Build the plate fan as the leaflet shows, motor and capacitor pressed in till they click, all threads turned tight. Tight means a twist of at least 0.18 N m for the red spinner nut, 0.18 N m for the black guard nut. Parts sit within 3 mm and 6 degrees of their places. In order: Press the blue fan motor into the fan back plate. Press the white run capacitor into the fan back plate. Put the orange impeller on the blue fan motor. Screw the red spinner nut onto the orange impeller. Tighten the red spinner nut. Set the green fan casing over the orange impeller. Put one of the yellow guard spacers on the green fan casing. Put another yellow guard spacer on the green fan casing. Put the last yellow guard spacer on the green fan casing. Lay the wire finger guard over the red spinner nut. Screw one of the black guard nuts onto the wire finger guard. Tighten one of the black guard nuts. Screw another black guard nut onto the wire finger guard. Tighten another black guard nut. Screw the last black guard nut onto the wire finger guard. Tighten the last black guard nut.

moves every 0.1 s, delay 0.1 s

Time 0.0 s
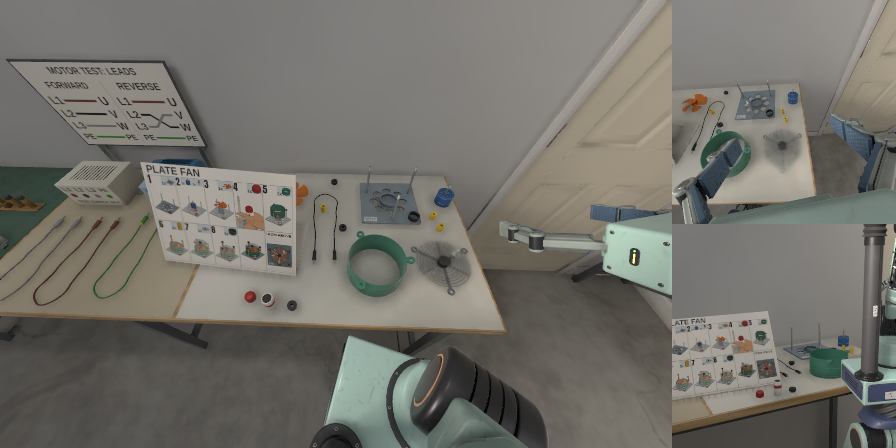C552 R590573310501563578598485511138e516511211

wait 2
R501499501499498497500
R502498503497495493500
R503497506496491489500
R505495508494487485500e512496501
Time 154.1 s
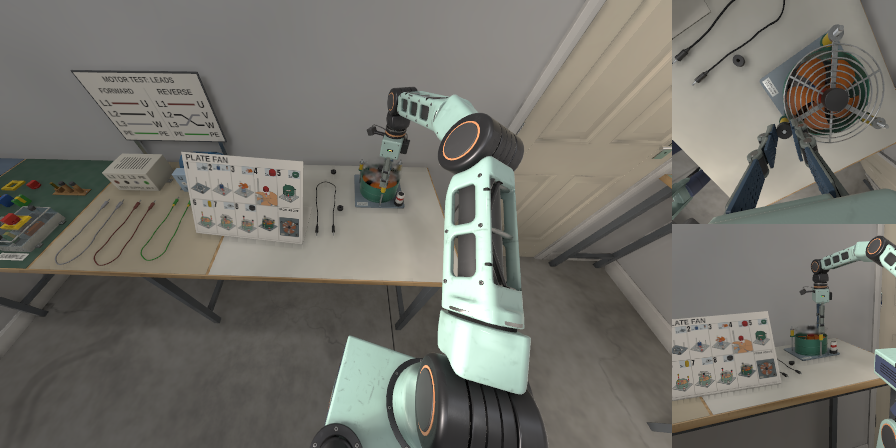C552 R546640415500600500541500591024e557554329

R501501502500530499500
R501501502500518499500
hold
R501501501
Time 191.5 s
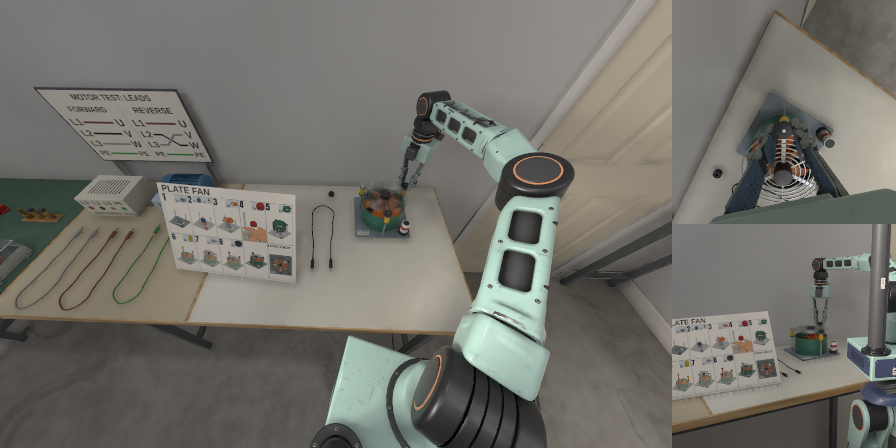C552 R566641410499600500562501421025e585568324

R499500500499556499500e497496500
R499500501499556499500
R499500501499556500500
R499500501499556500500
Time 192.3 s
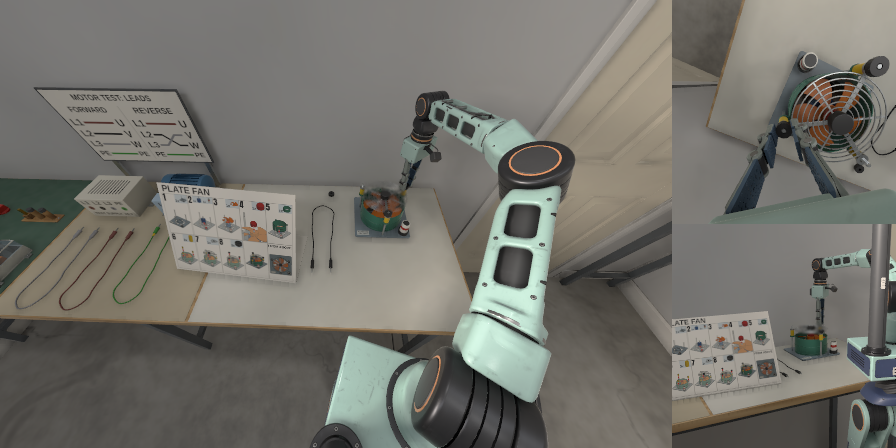C552 R566641410500600501414501449025e582563324

R499500501500557500500
R499501501500556500500
R499501501500556500500e495495501
R499501501500556500500
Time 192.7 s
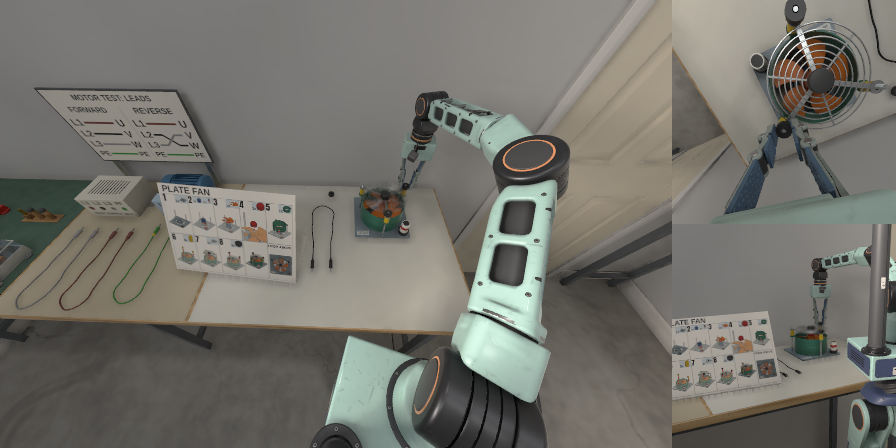C552 R566641410500600500405500530025e580561324

R499501501500556499500
R499501501499556499500e493497501
R499501501499556499500
R499501501499556500500
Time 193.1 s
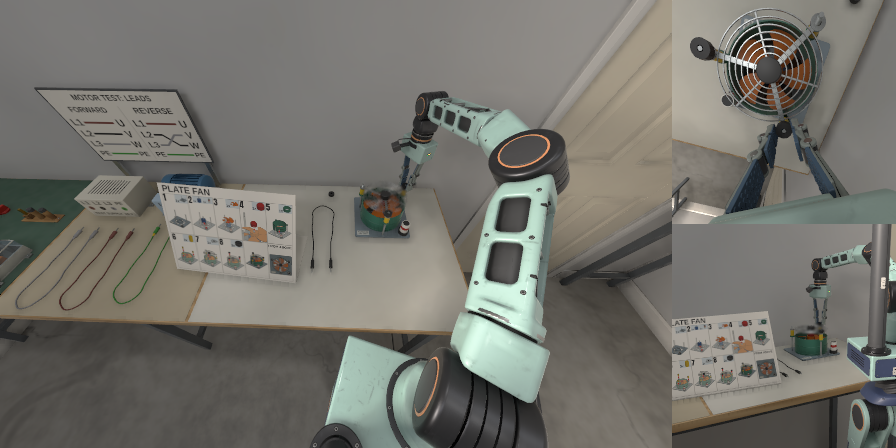C552 R566641410500600500460500592025e578558324

R499501501500552499500e494496501
R499501501500548499500
R499501501500543500500
R500501500500540500500
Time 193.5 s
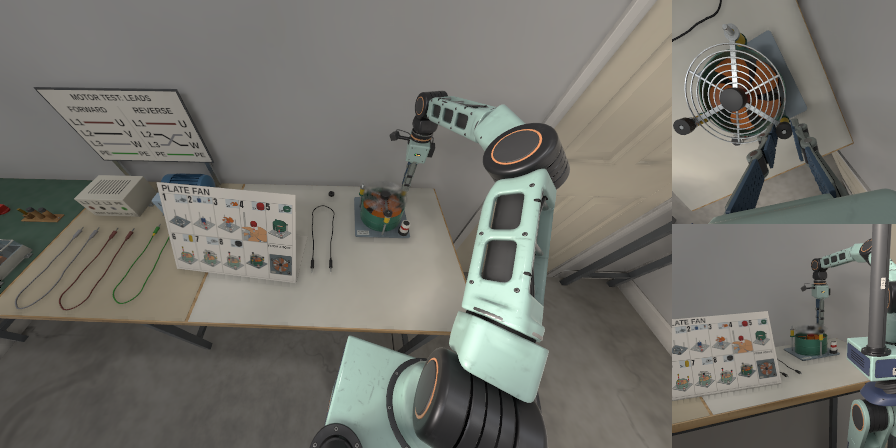C552 R566641410500600500533500595025e575556324

R501501500499536500500
R501501499499530500500e498499501
R500501500500517499500
R500501499500507500500
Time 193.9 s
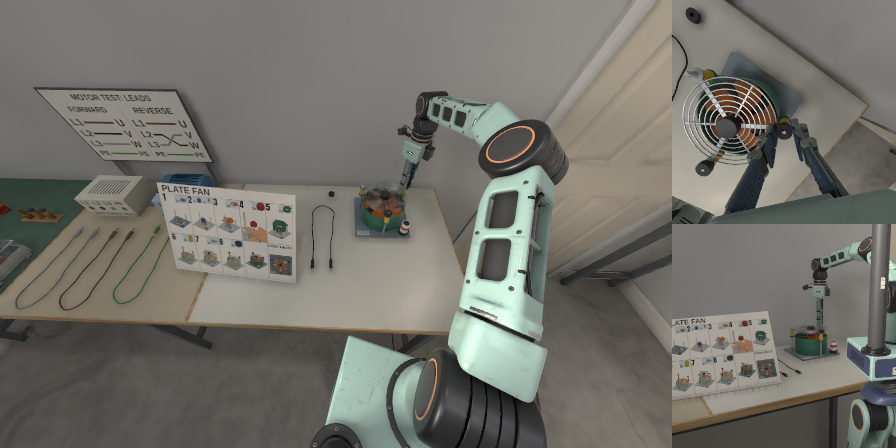C552 R566641410500600500572500570025e573555325

hold
R500501499499502500500
hold
hold
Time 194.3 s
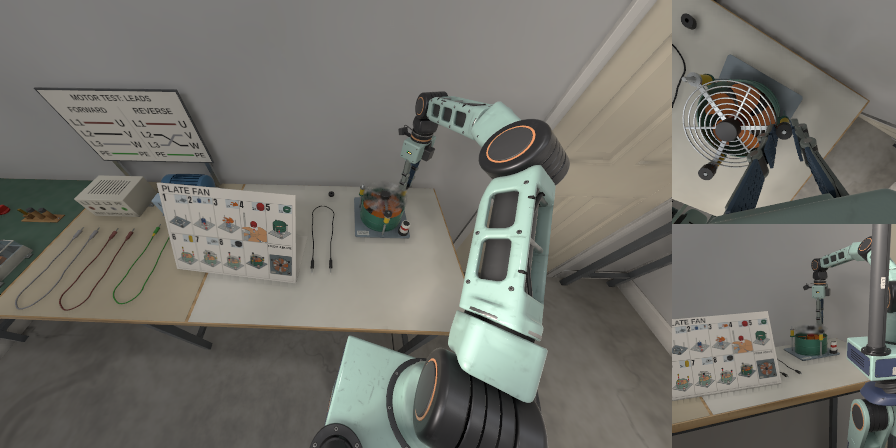C552 R566641410500600500573500568024e573555325

R500501499500501500510
R500501499500501500509
hold
hold
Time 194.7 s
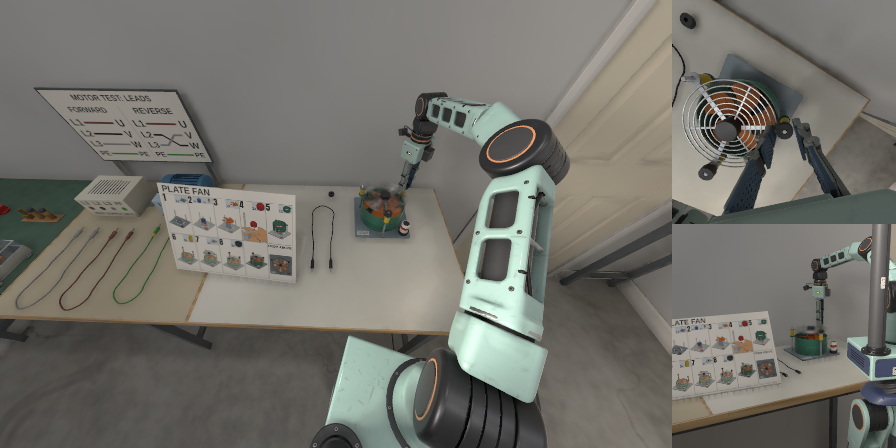C552 R566642410500600500574500567034e573555325

hold
hold
R499486497500498500510
R496475492500494501500
R491476483501482502500
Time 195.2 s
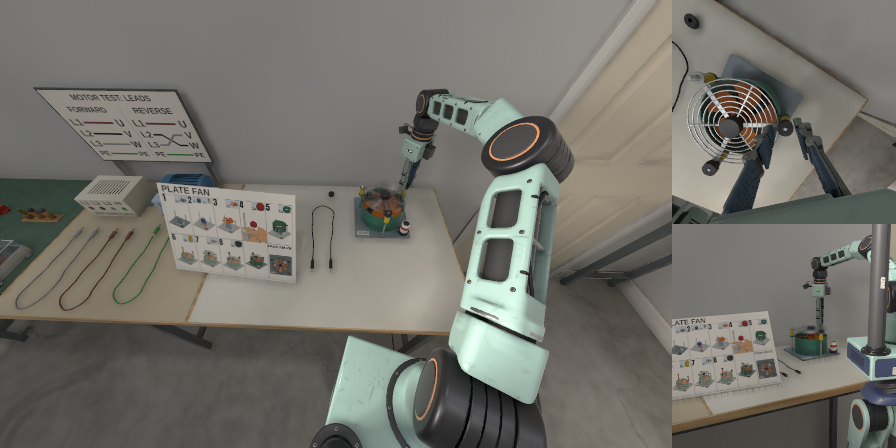C552 R566638409500600500572500569039e573553324

R487485475502468503500e519476477
R485490473503460505500e522481477
R484493475502458506500e520489481
R482496478501458506500e516497488
